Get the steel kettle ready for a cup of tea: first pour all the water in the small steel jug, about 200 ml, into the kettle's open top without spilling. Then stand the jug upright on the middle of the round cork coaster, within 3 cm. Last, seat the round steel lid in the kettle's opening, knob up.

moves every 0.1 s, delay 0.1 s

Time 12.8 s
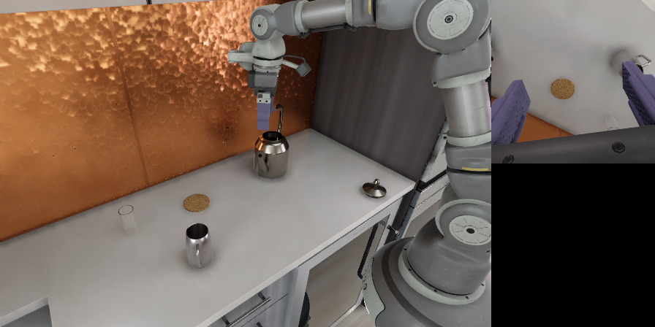C534 R513586425500600500483500401094e581517375

hold
R498504497499501502500
R495511492498502505500
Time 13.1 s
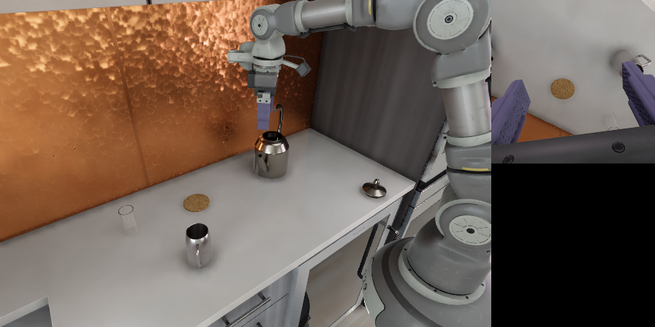C534 R513586425500600500483500401094e581517375

R490521485497503510500
R484531478496505515500
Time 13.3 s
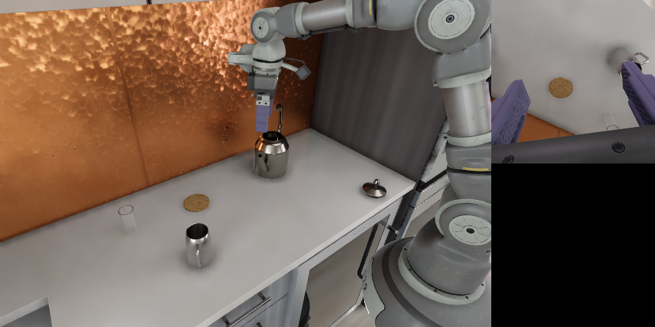C534 R512588423497600499482498402094e581516375

R480539472496506519500
R477545467496508521500
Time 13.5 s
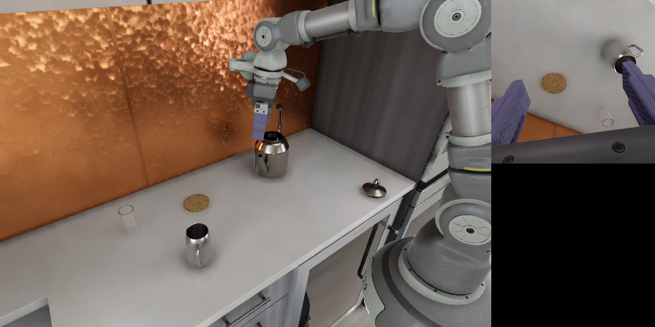C534 R509593420489599497480495402094e583516374

R475549465497509522500
R474551464499511523500
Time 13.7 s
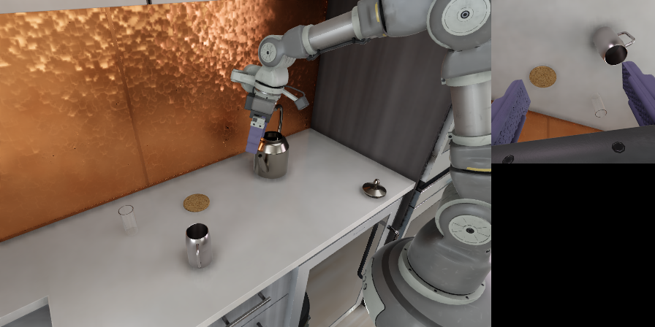C534 R505600415477597496477490403094e584515373

R474552465501512523500
R474552466503514522500
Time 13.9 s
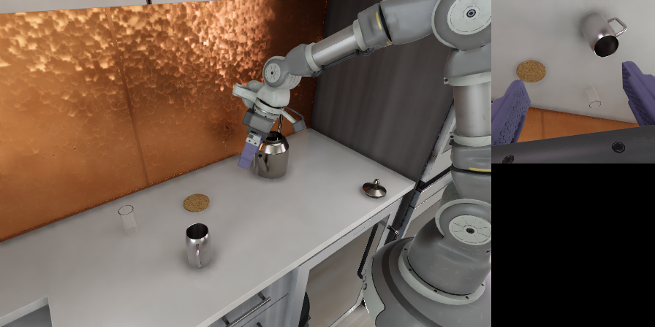C534 R500611407462592497471485405094e585514372

R476551467505515520500
R477550469507516519500
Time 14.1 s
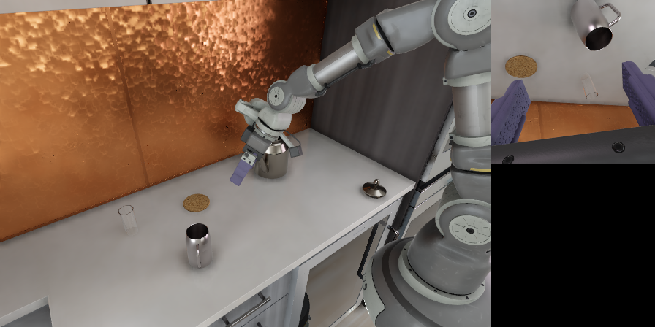C534 R496617403454589501467484407094e584515372

R479549471509517517500
R481547472511517516500
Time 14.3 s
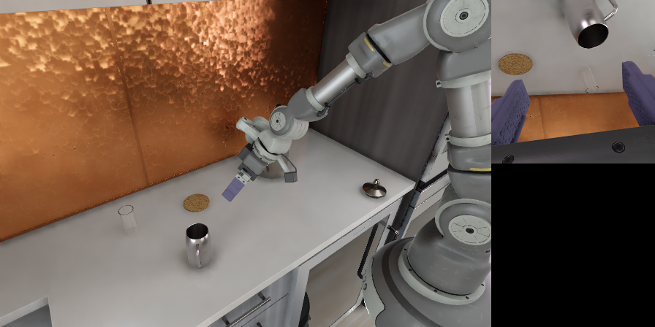C534 R492625398445583509461484409094e582516373

R482544473512518514500
R482542473512518513500
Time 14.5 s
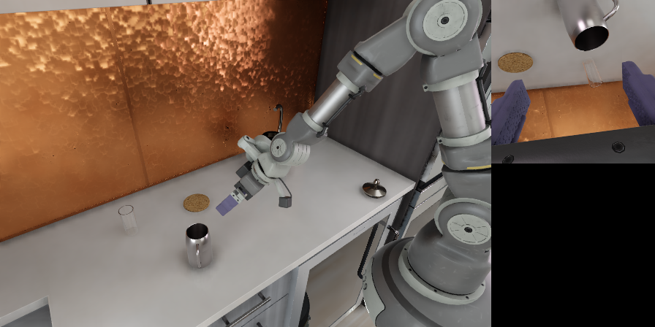C534 R488635393439576522451486414094e573521379

R482541474513518512500
R484541475513519511500
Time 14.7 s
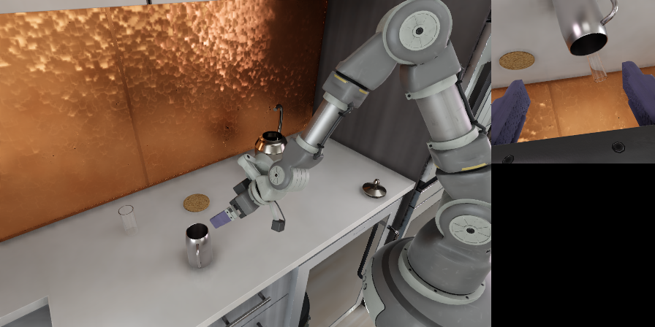C534 R486640390438572530445488417094e569524380

R485539476514519510500
R486537477515519509500
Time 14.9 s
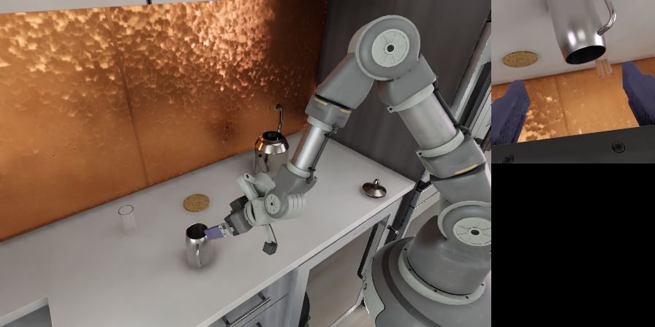C534 R483646387437566542438490422094e558530379

R487535478515520508500
R489534479516520507500
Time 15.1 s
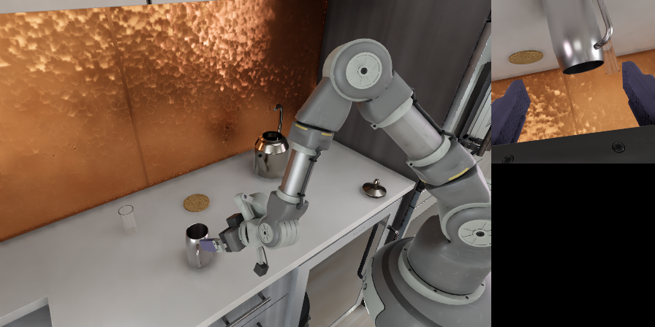C534 R481652383439559553430493429094e548539376

R490532480515520506500
R491530481515518505500
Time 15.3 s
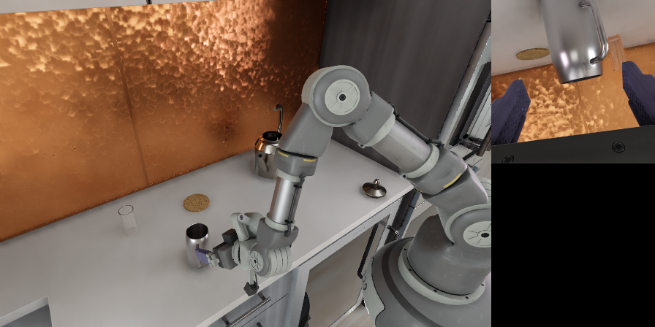C534 R479659380445550567421496438094e534552367

R493525484512516504500
R495520487510513503500
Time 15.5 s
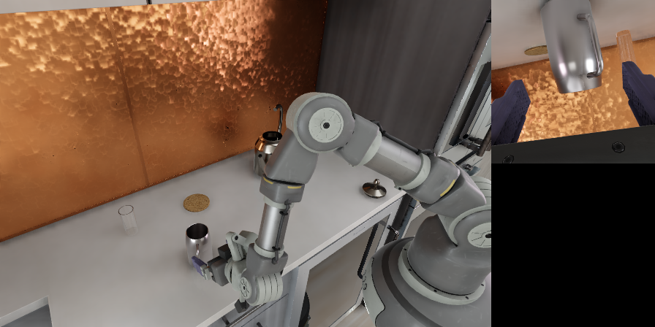C534 R477662377450545574417498444094e531557364

R497513491507509502500
R499507495
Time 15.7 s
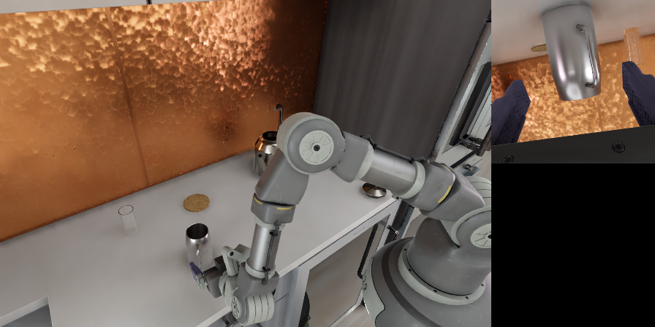C534 R476666375456540580413500452094e526567357

hold
hold
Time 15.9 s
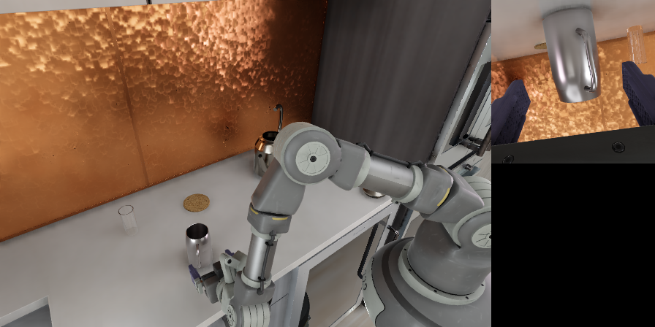C534 R476667375457538582412500453094e525568356

hold
R499500501
R497503506
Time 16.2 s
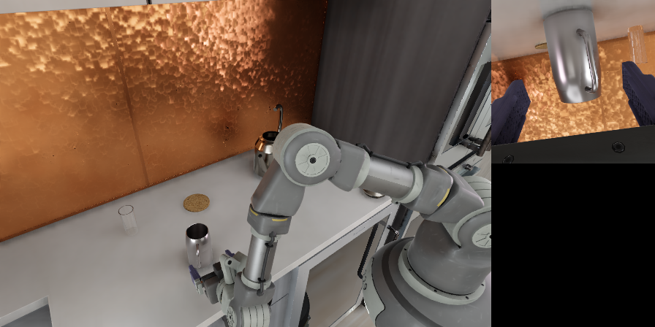C534 R476667375457538582412500453094e525568356

R493505514
R489508523
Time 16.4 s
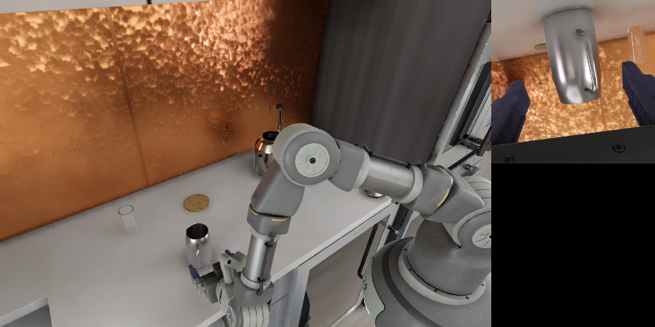C534 R475667376457538582412500453094e525569357

R485510529e498509518
R484509531
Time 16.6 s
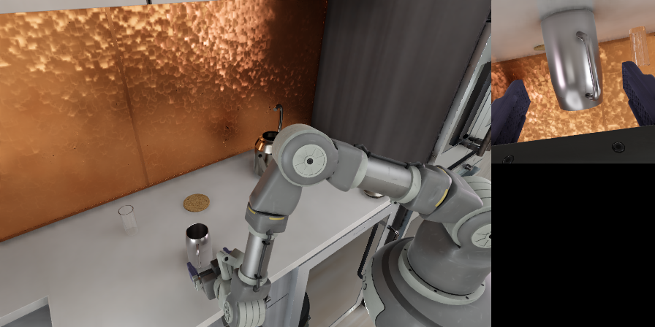C534 R474668379457538582412500453094e525570357

R484508530
R485506529
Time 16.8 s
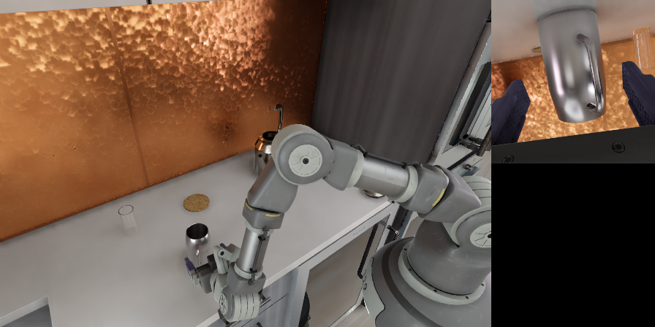C534 R470670386457538582412500453094e525572362

R486505527
R488504523
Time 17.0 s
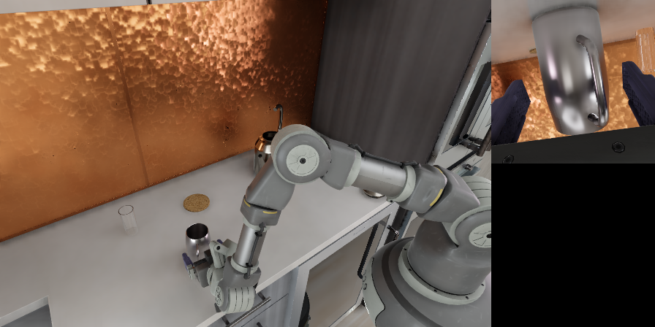C534 R469671389457538582412500453094e524573363

R491504519
R493502512
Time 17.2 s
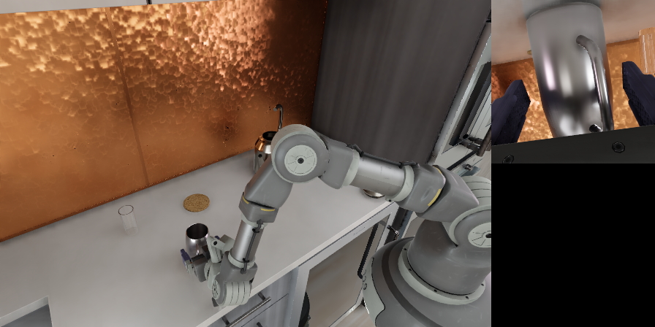C534 R467672393457538582412500453094e524574365

R496501508500499500460
R498500504500500500460
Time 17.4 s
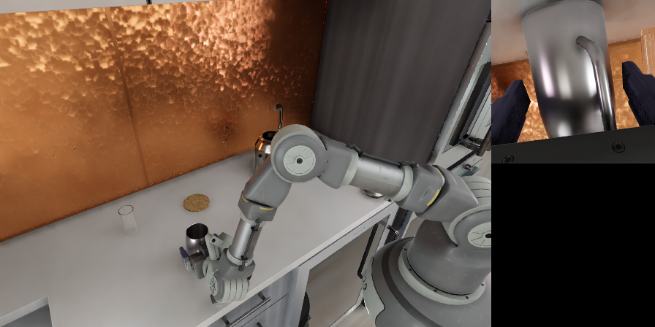C534 R466672395457538582412500453094e524574366

R499500502500500500460
hold
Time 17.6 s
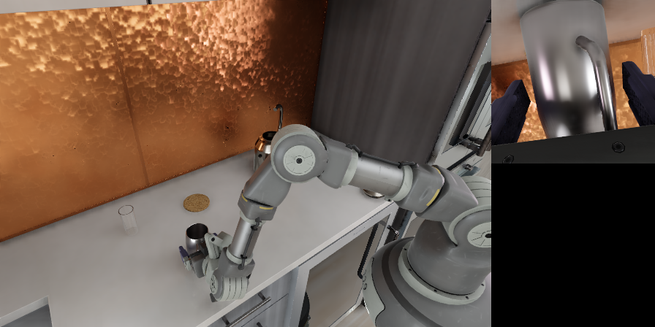C534 R465672395457538582412500453074e524575366

R500500501500500500460
R500500501499500500490
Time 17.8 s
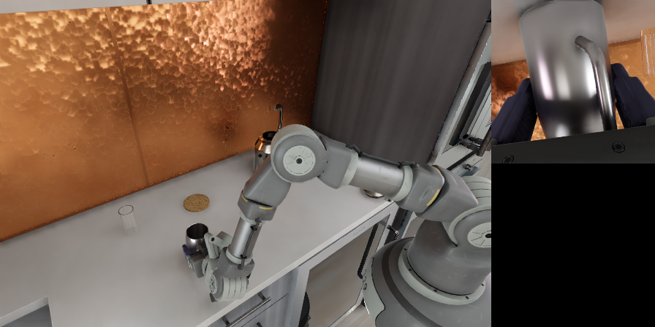C534 R465672395457538582412501453073e524575366

R500500501500500500490
R500500500500500501490
